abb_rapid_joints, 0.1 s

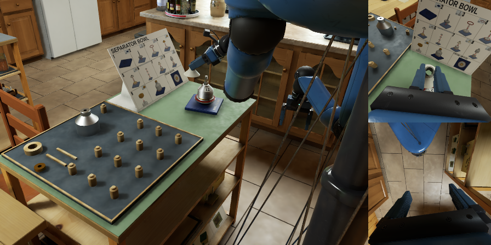R joints 17 -9 115 0 -107 31, 361 -302 879, -2 1 -100, 75 66 -1, 94. L joints -34 39 70 -52 -94 -112, 675 27 1088, 55 57 -61, 72 -69 -1, 24. Torso joints 750. Base. Camera -429 647 1579, 75 -40 -53, -45 -89 2
T_ROB_R: MoveAbsJ [17.2,-8.6,114.7,0.0,-107.4,31.3], vmax, fine, tool0;
T_ROB_R: g_MoveTo 94.0;
T_ROB_L: MoveAbsJ [-33.8,39.0,70.0,-51.6,-94.1,-111.6], vmax, fine, tool0;
T_ROB_L: g_MoveTo 24.0;
Set_torso [749.6];
Set_base [0.0,0.0,0.0];

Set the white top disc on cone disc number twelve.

T_ROB_L: MoveAbsJ [-37.7,42.6,63.2,-52.2,-95.0,-106.6], vmax, fine, tool0;
T_ROB_L: g_MoveTo 17.7;
Set_base [0.0,-0.1,0.0];
